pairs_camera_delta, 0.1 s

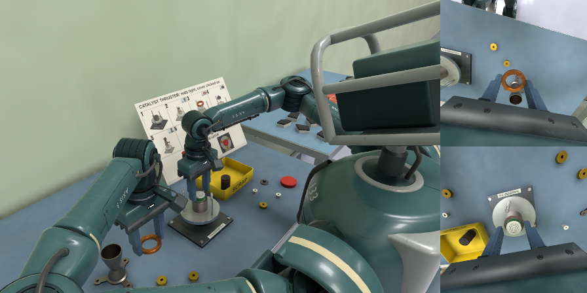R -58 127 883, 0 86 50, -64 39 -67, 45. L -149 197 657, 0 87 50, -63 39 -67, 48. Base. Camera 672, 0 -86 -50

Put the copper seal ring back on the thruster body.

R: position x=+1 y=-23 z=-14 rotation rx=+0.2 ry=+0.0 rz=+0.0 | L: position x=+6 y=-7 z=+11 rotation rx=+0.1 ry=+0.0 rz=+0.0 grip=-10 | base forward=+0 left=+0 turn_left=+0.0
